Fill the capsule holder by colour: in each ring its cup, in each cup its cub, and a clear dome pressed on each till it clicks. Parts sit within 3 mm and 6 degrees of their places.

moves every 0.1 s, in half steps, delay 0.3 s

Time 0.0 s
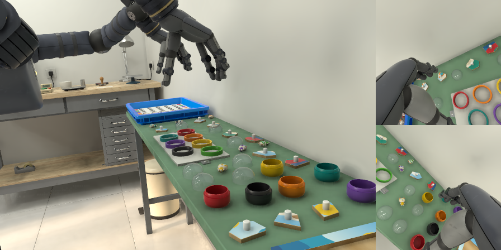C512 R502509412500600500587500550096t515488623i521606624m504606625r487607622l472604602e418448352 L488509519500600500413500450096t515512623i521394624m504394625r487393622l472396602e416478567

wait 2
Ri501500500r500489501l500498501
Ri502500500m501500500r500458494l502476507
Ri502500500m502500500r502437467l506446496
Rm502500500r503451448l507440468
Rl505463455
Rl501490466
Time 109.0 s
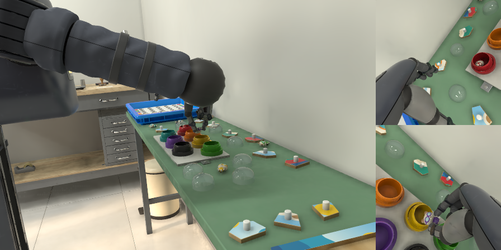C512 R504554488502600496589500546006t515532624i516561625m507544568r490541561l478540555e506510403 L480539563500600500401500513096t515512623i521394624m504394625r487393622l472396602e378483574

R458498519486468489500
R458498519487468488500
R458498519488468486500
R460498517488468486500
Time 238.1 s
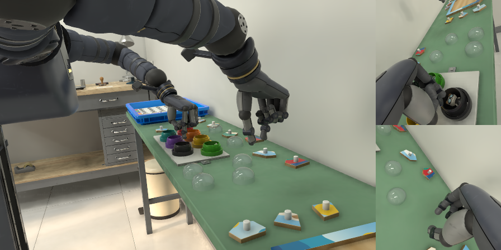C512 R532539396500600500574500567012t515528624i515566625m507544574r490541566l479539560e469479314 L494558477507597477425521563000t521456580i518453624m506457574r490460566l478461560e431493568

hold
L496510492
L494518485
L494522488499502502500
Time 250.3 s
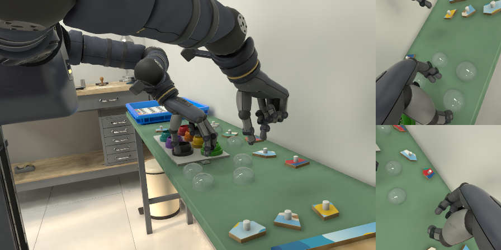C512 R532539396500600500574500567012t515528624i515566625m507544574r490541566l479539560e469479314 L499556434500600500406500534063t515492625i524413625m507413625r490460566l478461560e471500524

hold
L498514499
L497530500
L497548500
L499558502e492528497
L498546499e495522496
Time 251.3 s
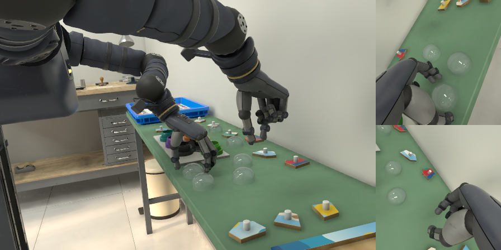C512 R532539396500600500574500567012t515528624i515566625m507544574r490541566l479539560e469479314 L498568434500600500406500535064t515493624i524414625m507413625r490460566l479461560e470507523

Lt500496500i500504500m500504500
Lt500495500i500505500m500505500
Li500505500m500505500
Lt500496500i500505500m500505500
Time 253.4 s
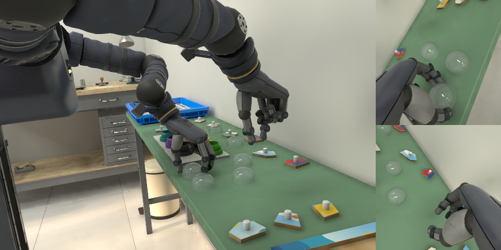C512 R532539396500600500574500567012t515528624i515566625m507544574r490541566l479539560e469479314 L498568434500600500406500535046t515485625i524425625m506423625r490460559l479460554e470506523

L510450580e470454575
L511464591e460458580
L514480598r500499499e447468583
L513492602e438476581
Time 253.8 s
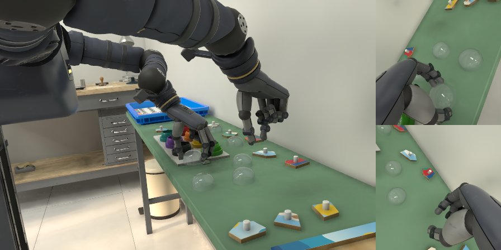C512 R532539396500600500574500567012t515528624i515566625m507544574r490541566l479539560e469479314 L500559444500600500406500535046t515485625i524425625m506423625r490458557l478458551e466499536

L513496605e435478573
L513498605e431480568
L513500602e430482560
L513504592e438482549
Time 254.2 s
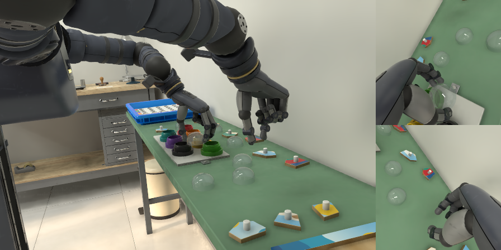C512 R532539396500600500574500567012t515528624i515566625m507544574r490541566l479539560e469479314 L503555466500600500406500535046t515485625i524425625m506423625r490458556l478458551e453493553

L511506578e451484535
L507508550
L503508522
L500508507
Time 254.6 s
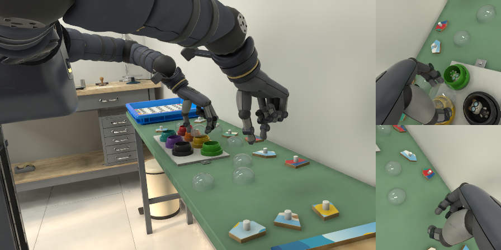C512 R532539396500600500574500567012t515528624i515566625m507544574r490541566l479539560e469479314 L506555487500600500406500535046t515485625i524425625m506423625r490458556l478458551e440489564

L500502503
hold
hold
L500506500
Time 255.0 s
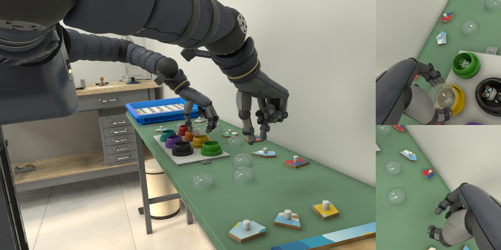C512 R532539396500600500574500567012t515528624i515566625m507544574r490541566l479539560e469479314 L506557492500600500406500535046t515485625i524425625m506423625r490458556l478458551e438489565

L501512498
L500512500
L500510500t500491499i499504500m500504499
Lt500497500i500501500m500502500
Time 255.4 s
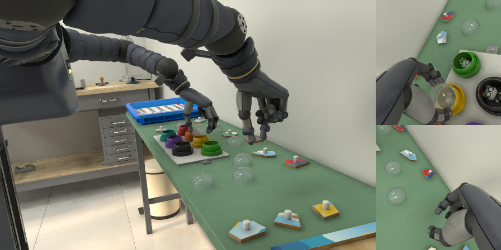C512 R532539396500600500574500567012t515528624i515566625m507544574r490541566l479539560e469479314 L507558492500600500406500535046t515485625i524425625m506423625r490458556l478458551e439490565

Lt500501500i500499500m500499500
Lt500502500i500498500m500498500
Lt500503500i500497500m500497500
Lt500504500i500496500m500496500
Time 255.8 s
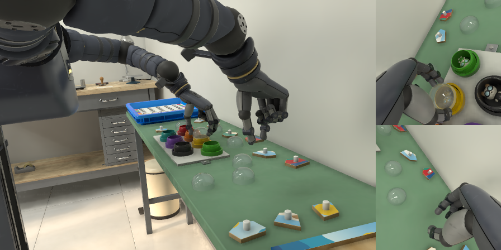C512 R532539396500600500574500567012t515528624i515566625m507544574r490541566l479539560e469479314 L507559492500600500406500535048t515487625i524424626m506422626r490458556l478458551e439491565

Li500494500m500495500r500500503l500502504
Li500495500r500501504l500501503
Lt500500499r500502507l501502505
Lt500499500r500500504
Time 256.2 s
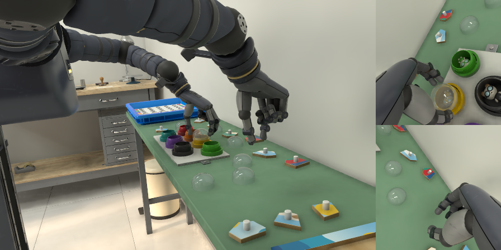C512 R532539396500600500574500567012t515528624i515566625m507544574r490541566l479539560e469479314 L507559492500600500406500535057t515490625i524420626m506418626r490458557l478459551e439491565

Lr500500504l500500502
Lr500500502l500500502
Lr500500502
Lr500500502l500500502
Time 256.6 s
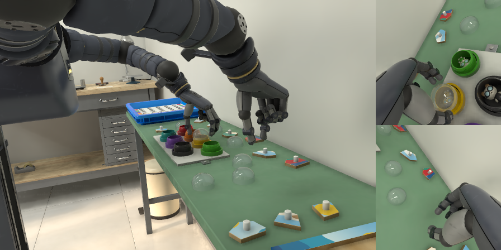C512 R532539396500600500574500567012t515528624i515566625m507544574r490541566l479539560e469479314 L507559492500600500406500535059t515490625i524417626m506416626r490459563l478460556e439491565

hold
Lr500501501l501500501
L499502502498498499500
L499506502t500497500i500504500m500505500l501500501
L499504502500500500500t500496500i500505500
Lt500496500i500505500m500505500
Lt500496500i500505500m500506500
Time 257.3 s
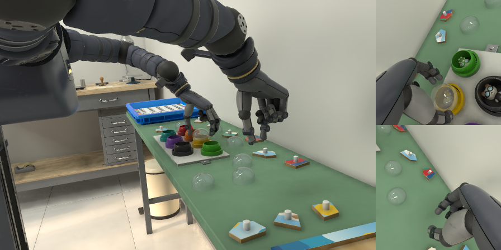C512 R532539396500600500574500567012t515528624i515566625m507544574r490541566l479539560e469479314 L507559492500600500406500534058t515490625i524417626m506416626r490460566l479461559e438492565

Lt500496500i500505500m500506500
Lt500501500i500506500m500500499
Lt500497500i499502500m500502499
Lt500489498i499504499m500506498r500500498l500500498
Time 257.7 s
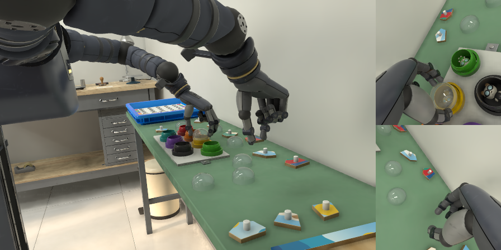C512 R532539396500600500574500567012t515528624i515566625m507544574r490541566l479539560e469479314 L507560492500600500406500534048t515486625i524423626m506422626r490460566l479461560e438491565

Lt501481497i499507498m500509498r500500497
Lt501480497i499509498m500510498r500500497l500500497
Lt501480497i499510499m500511498r500500497
L500504500r500500497l501499498
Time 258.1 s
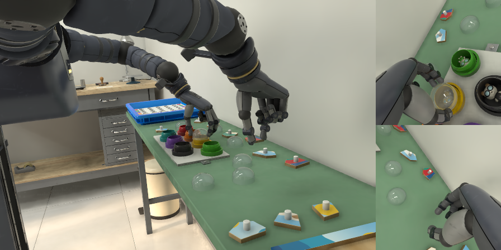C512 R532539396500600500574500567012t515528624i515566625m507544574r490541566l479539560e469479314 L507560492500600500406500534046t515485624i524425625m506423625r490460565l479461558e438491565

L500510500i499510498r500500497l501499498
L500516500r500500497l500499498
L498520499
L499524502r500499497l500500498
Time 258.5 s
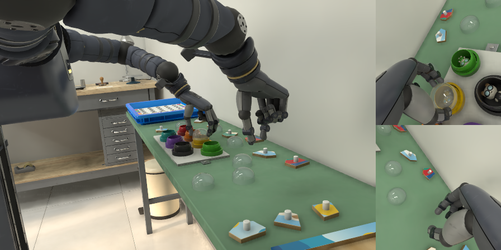C512 R532539396500600500574500567012t515528624i515566625m507544574r490541566l479539560e469479314 L507560492500600500406500534045t515485624i524426626m507424625r490460561l479460556e438492565

L499526502
Ll500499498
hold
L498516503r499499499l500499499
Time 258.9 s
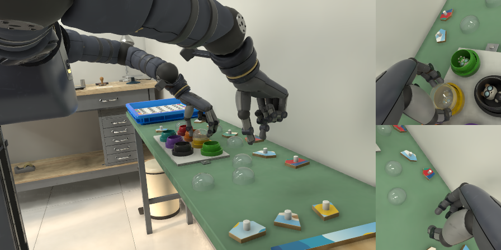C512 R532539396500600500574500567012t515528624i515566625m507544574r490541566l479539560e469479314 L507560492501600500406501534045t515486624i524426625m507425625r490459558l479459553e438492564

L496508502
L497500500
L497494500r500498499
L499490502
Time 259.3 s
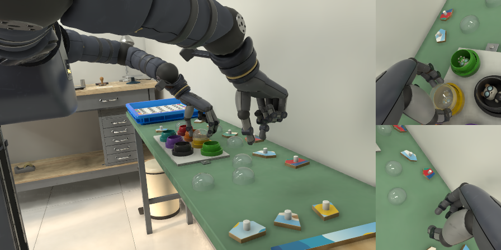C512 R532539396500600500574500567012t515528624i515566625m507544574r490541566l479539560e469479314 L507560492501600500406501534045t515486624i524427625m507425625r490458557l478458552e438492565

L500488500
hold
L500496500
L500498500
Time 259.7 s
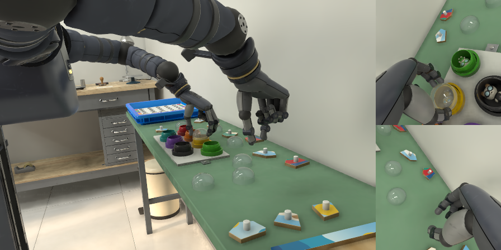C512 R532539396500600500574500567012t515528624i515566625m507544574r490541566l479539560e469479314 L507559492500600500406500534044t515485625i524426625m507424625r490457556l478458551e438491565

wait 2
L501502498
L501504498
L501506498
L500506500t501485498i499507499m499508498
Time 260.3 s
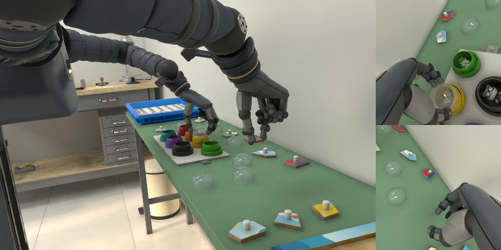C512 R532539396500600500574500567012t515528624i515566625m507544574r490541566l479539560e469479314 L507558492500600500406500534044t515485625i524426625m507425626r490457556l478458551e438491565

L500504500t500495500i500502500m500503500
Lt500501500i500499500m500499500
Lt500502500i500498500m501498500
Lt500503500i500497500m500497500
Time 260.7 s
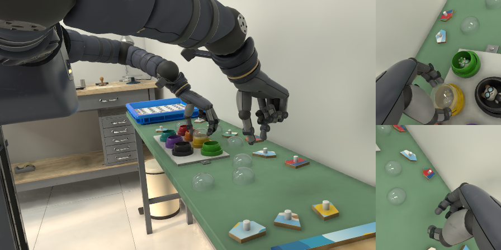C512 R532539396500600500574500567012t515528624i515566625m507544574r490541566l479539560e469479314 L507559492500600500406500534045t515485625i524426625m506424626r490457556l478458551e438492565

Lt500504500i500496500m500496500
Lt500504500i500493500m500494500r500502504l501502503
Lt500502500i500494500r500501503l500501503
Lr500502506l500502505
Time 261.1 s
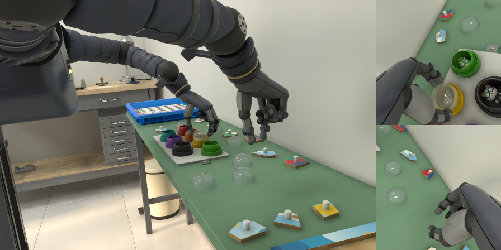C512 R532539396500600500574500567012t515528624i515566625m507544574r490541566l479539560e469479314 L507559492500600500406500534051t515488625i524423625m507422626r490457556l478458551e438492564

Lr500501504l500501503
Lr500500504l500500503
L500496497t501499500r500500502l501500502
L503492490t501502500i500497500m500497500r500500502
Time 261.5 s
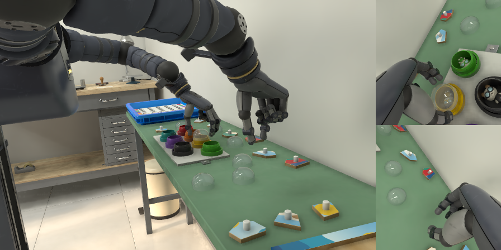C512 R532539396500600500574500567012t515528624i515566625m507544574r490541566l479539560e469479314 L507559492500600500406500534059t514491625i524417625m507416626r490459561l478460556e438492564

L505488466r500500502l501500501e528494483
L509488442r500500502l500500501e546500469
L514492418e563508453
L518496406r500501501l500501501e573510440
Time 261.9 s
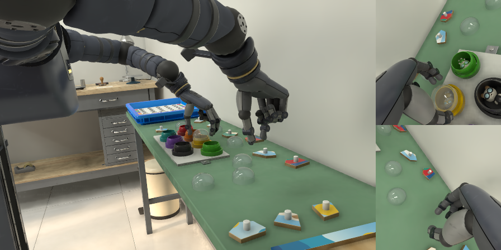C512 R532539396500600500574500567012t515528624i515566625m507544574r490541566l479539560e469479314 L507558490500600500406500534061t515492625i524415625m507415626r490459564l479460558e441491563

L528496403
L539494409
L553496417
L564496425e558504421
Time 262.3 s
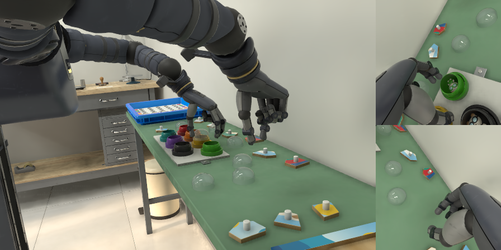C512 R532539396500600500574500567012t515528624i515566625m507544574r490541566l479539560e469479314 L511557472500600500406500534064t515493625i524414625m507414626r490460566l478461559e455493551

L569498432e551498423
L565496437e543496427
L549496452
L530496470
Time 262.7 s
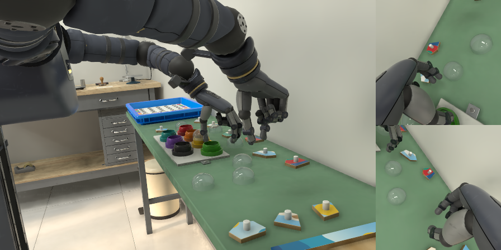C512 R532539396500600500574500567012t515528624i515566625m507544574r490541566l479539560e469479314 L522556455499600500406500534064t515493625i524414625m507414626r490460566l478461560e468494534

L514498488
L504500498
hold
hold
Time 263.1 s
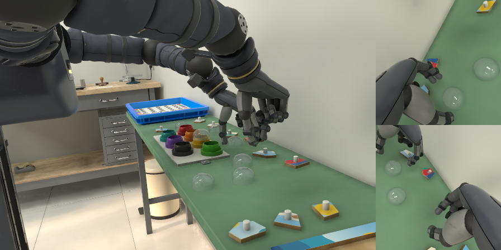C512 R532539396500600500574500567012t515528624i515566625m507544574r490541566l479539560e469479314 L532555445500600500406500534064t515493625i524414625m507414626r490460566l478461560e472494525

hold
hold
hold
hold
hold
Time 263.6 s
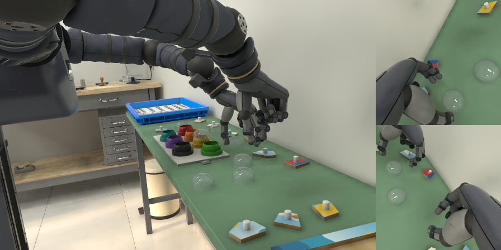C512 R532539396500600500574500567012t515528624i515566625m507544574r490541566l479539560e469479314 L532555445500600500406500534064t515493625i524414625m507414626r490460566l478461560e472494525

L499514502
L499530502
L499550502
L500558500
L500548500
L500528500
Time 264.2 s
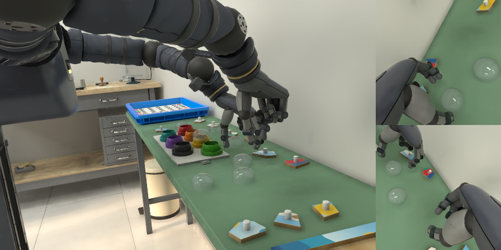C512 R532539396500600500574500567012t515528624i515566625m507544574r490541566l479539560e469479314 L532560445500600500406500534064t515493625i524414625m507414626r490460566l478461560e472498525

hold
L500502500
hold
Lt500496500i500505500m500505500
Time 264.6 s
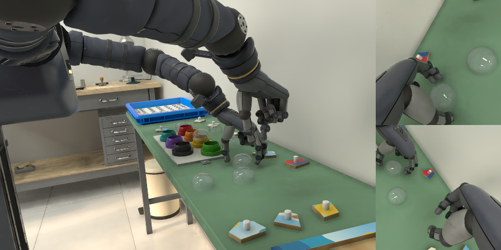C512 R532539396500600500574500567012t515528624i515566625m507544574r490541566l479539560e469479314 L532569445500600500406500534064t515493625i524414625m507414626r490460566l478461560e471502524

hold
Li500505500m500505500
Lt500497499i500505500m500506499
Lt500497499i500505500m500506499
Lt500496500i500505500m500505500
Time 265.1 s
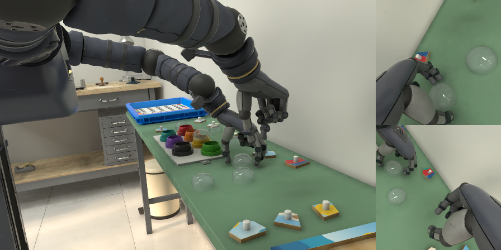C512 R532539396500600500574500567012t515528624i515566625m507544574r490541566l479539560e469479314 L532569445500600500406500534057t515490625i524418625m507418626r490460566l478461560e471502524

Lt499500500i500505500m499500500
Li500505500
Lt500497500i499501500m500502500
Lt501491500i499501500m500504500r500500498l500499499
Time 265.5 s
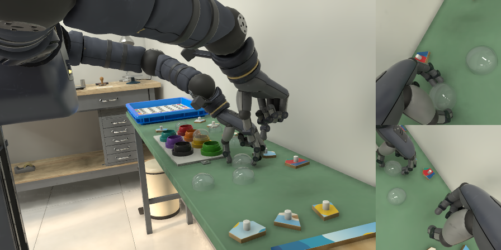C512 R532539396500600500574500567012t515528624i515566625m507544574r490541566l479539560e469479314 L532569445500600500406500534049t516488624i524424625m507423625r490460566l478461560e471502524

Lt501486499i499503499m500506499r500500497l501500497
Lt501487499i499505499r500500497l501499497
Lt501487499i500507499m500507498r500500497
Lr500500497l501500498
